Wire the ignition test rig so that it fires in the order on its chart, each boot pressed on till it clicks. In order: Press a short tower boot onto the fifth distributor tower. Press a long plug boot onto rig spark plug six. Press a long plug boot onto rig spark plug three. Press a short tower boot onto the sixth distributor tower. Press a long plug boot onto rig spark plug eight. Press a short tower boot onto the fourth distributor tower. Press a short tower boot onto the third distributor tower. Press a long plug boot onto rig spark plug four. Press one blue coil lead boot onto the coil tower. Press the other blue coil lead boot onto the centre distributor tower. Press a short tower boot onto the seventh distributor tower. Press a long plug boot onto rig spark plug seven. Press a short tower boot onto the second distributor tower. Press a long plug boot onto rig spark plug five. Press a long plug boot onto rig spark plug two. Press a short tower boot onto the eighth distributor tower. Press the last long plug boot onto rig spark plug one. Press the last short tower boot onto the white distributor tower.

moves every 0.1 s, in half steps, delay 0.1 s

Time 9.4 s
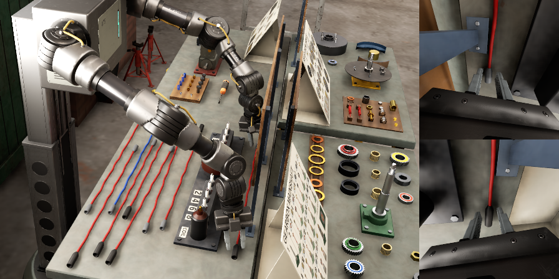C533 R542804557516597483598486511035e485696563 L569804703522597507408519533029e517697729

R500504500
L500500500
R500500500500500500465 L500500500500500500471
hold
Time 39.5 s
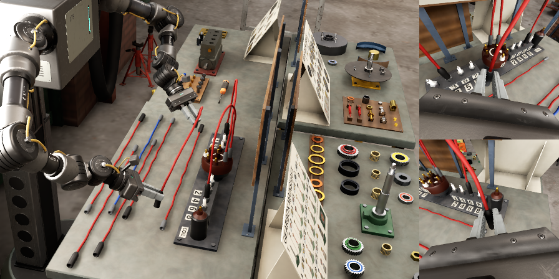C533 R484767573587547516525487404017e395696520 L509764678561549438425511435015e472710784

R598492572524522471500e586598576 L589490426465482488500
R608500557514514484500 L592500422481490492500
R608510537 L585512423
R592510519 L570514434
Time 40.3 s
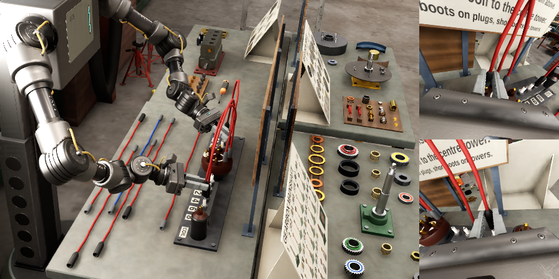C533 R518767589596526507508500400017e420716540 L537765654573528438435500424015e476722756

hold
hold
hold
hold
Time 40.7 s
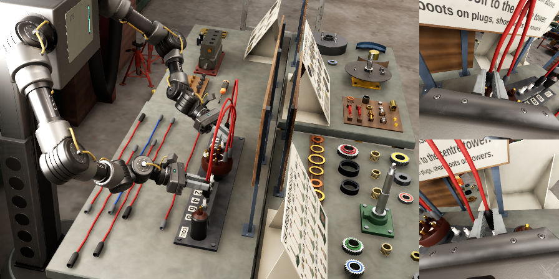C533 R518767589596526507508500400017e420716540 L537765654573528438435500424015e476722756

hold
hold
hold
hold
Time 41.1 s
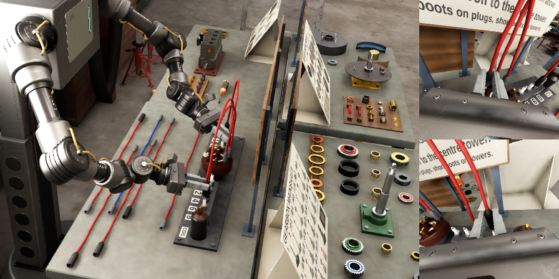C533 R518767589596526507508500400017e420716540 L537765654573528438435500424015e476722756

R500508500 L500508500
R502518500 L500518498
R502528502 L498524498
R500532500e507514513 L498522498
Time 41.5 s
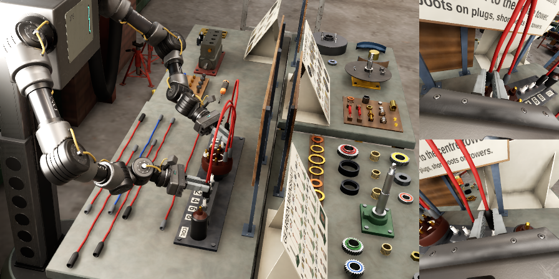C533 R518769589596526507508500400017e420717540 L537767654573528438435500424015e476723755

R500534500 L498524500
R500534500 L500526500
R500536500 L500532500
R502538500 L500532500
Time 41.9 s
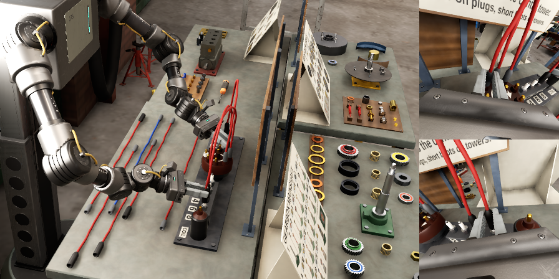C533 R518775589596525507508500400017e421720543 L537771654574527438435500424015e474725754

R502530500
R502524500
R502512500 L502514498
R502504500 L502506498
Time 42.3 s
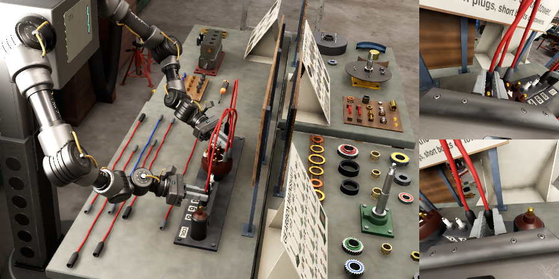C533 R518778589597524507507500400017e420723545 L537772654574525438435500424015e473727753

R502502500
hold
hold
L502500500500500500500
hold
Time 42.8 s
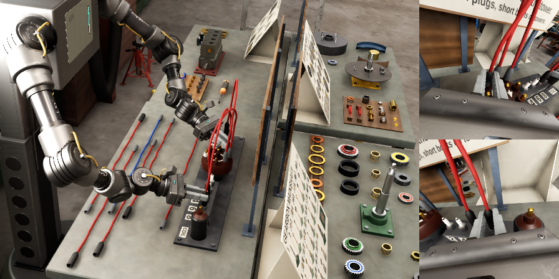C533 R518778589596525507508500400017e420723545 L537772654573527438435500424015e474726753

hold
hold
L500500500
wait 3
R502502500500500502510 L500500500500500500510
R502502500500500502509 L500500500500500500508
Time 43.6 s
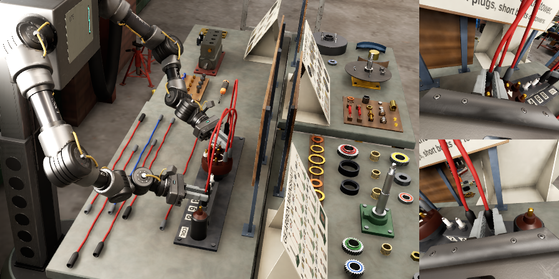C533 R518778589596526507508500400017e420723545 L537772654573527438435500424015e474726753

hold
hold
R490496499 L493500507
R458490497 L468494529502500502500
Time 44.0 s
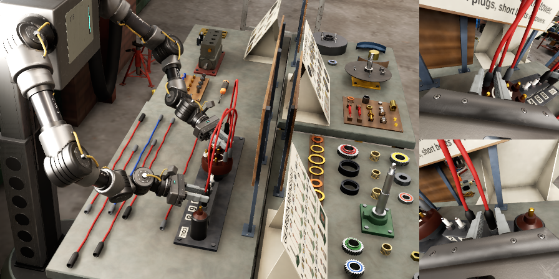C533 R518779589596526507508500400026e420722545 L537772654573527438435500424023e474726753

R422484493498498502500 L440488551504502502500
R400480494491490509500 L415482569513508506500e489474591
R398480494482482518500 L409484576525514509503e498450600
R412488496472476529500 L419490573537520512500e509430592
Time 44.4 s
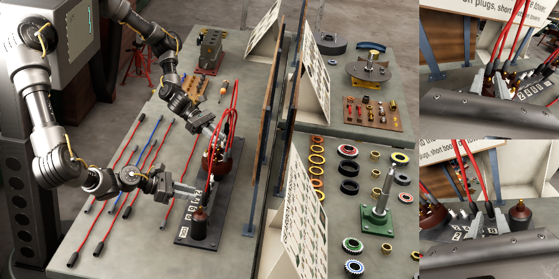C533 R506776588595529509510498401026e413720538 L527770663572531438434502425023e471724765

R427496502470470535500 L434498567543524515500e517418577
R443504507467468538500 L448508566546526517500
R448510512467468538500e512424469 L453516571546526517500
R454512517465468538500 L457520576548526518500
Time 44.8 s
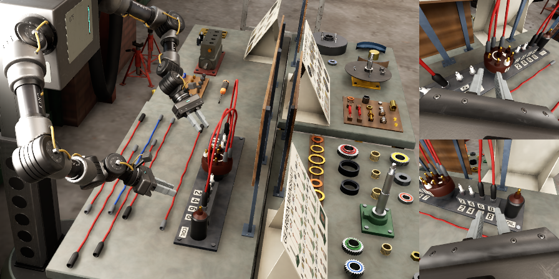C533 R490775588584552518530483406026e407705527 L512769677558554439423514438026e474710781

R454514517465468538500 L459522578548526518500
R456514517465468538500 L462524580548524518500
R456514515467470538500 L463524578548524518500e529436491
R456514515465470540500 L463524578548524518500e533440480
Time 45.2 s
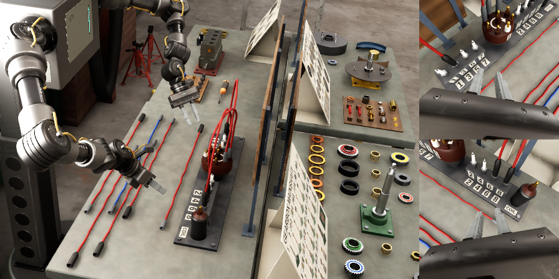C533 R480777592564575519555473421026e414693525 L504773692541577452412522458026e478695786

R456514513465470540500 L460522580548526518500e534442470
R458514513463470540500 L460524580550526518500e534454464
R458512513465470540500 L462522580550524518500e534464454
R456512513463470540500 L460522580550524518500e532472447
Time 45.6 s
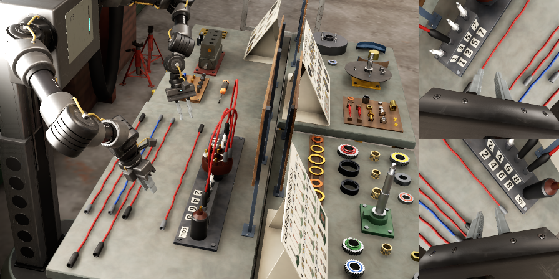C533 R471780595538592510577475441026e432685532 L496778707525593474404521482026e483684782

R458514511463470538500 L463520578548524518500
R460514511463470538500 L463522574548524518500
R460518511465470538500 L466524570549524516500
R464524512466472536500e573510613 L468528565547522515500
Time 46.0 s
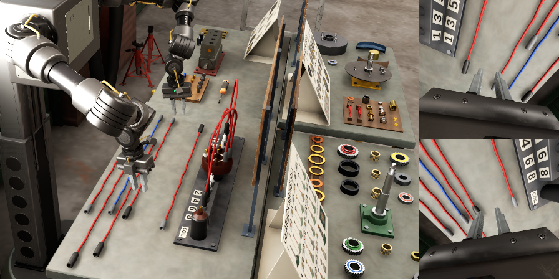C533 R462783598513599493592486464026e452681551 L488782723512599502401512504026e489681773

R469530510470476531500e556520603 L471532561539518513500
R473532509482486518500 L476534552525512507500
R479528510 L479530542
R485518504498500502500 L487516523
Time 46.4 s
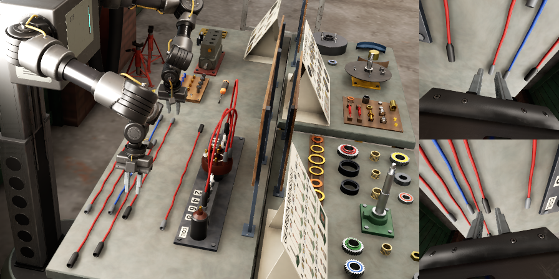C533 R456789600496597475598500481026e463685569 L482789735505596526402501519026e491685763

L493506509
R498500500
hold
hold
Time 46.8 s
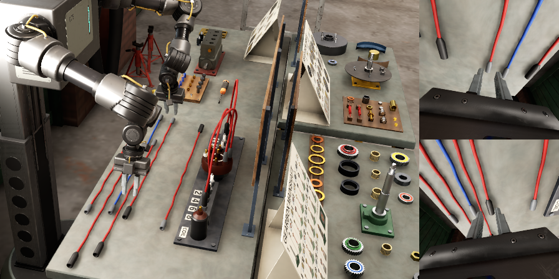C533 R454791600495597474598500481026e463687571 L480791738506596527402500519026e491687764

hold
R498520496 L499520506
R499542490 L501540512500498502500
R500552486 L500550516
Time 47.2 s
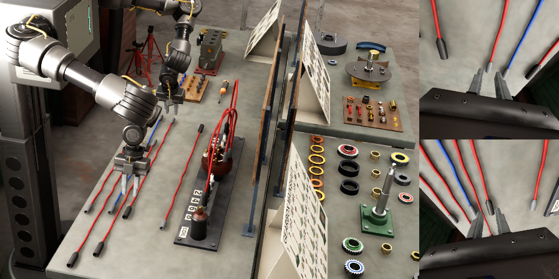C533 R454792600495597475598500481026e463688570 L480792738506596527402500519026e490687765

R502546486 L503548512
R497542488500498500500 L501544512e482538514
R497536492 L501536510e482536514
R499526494e485528490 L499526510
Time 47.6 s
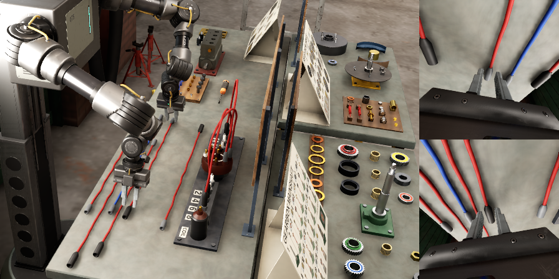C533 R454802597494597474598501481026e460695569 L481802741504596527402499518026e488695767

R498518496e484526486 L501518506
R498510496
L500502500
hold
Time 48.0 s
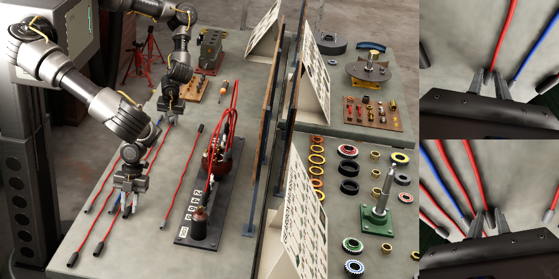C533 R454806596495597474598501482026e458700568 L481806742504596527402499518026e486698768

R500500500500500500474 L500500500500500500474
hold
L500502500
hold
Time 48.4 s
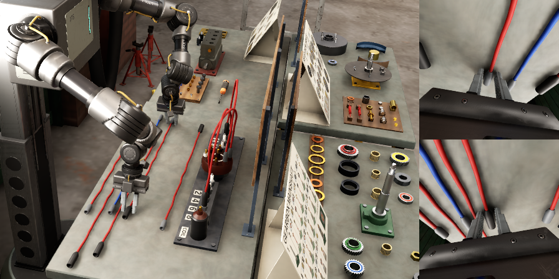C533 R454806596495597474598501482022e458700568 L481806742504596527402499518019e486698768

hold
hold
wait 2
R504464500505504495500 L501464494494496497500
R508428501510510487500 L506428487485492494500
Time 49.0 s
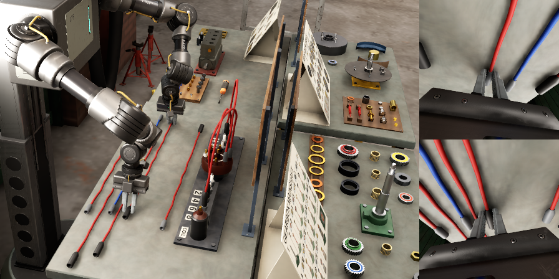C533 R454806596495597475598501482017e458700568 L481806742504596527402499518015e486698768

R516420498519520476500 L513420475473484489500
R523438495526528469500 L518436468461478485500
R529450489532532464500 L525444461456474483500
R532456488533532462500 L529448459454474481500e452472587
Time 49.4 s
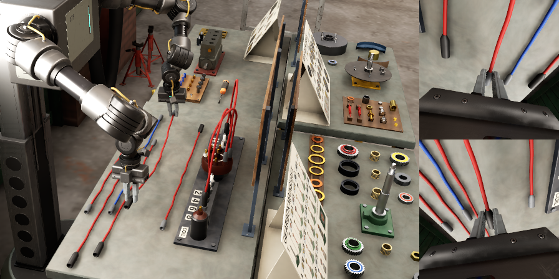C533 R457793596507599485594489469017e453691555 L483793738509599512401508508015e483689780

R536456488533532460500 L529450457454474481500
R536456488533532460500 L529450457454474483500
R534454488533532460500 L527450457452474482500
R534454488533532460500 L527452457454474481500
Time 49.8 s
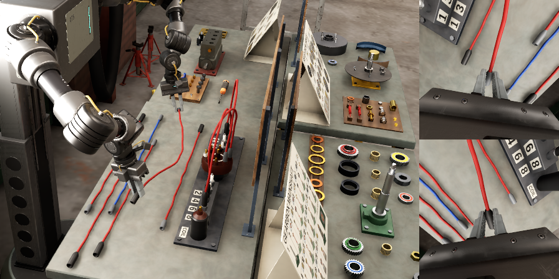C533 R464784594531595503580475445017e435688535 L489783730522596484403520485015e474685796

R534454488533532460500e382516444 L529450459454474481500
R538456488533532460500e392524459 L531450455454474481500
R541458495531530459500 L532454449454476481500
R546462501531532459500 L535460440452474480500
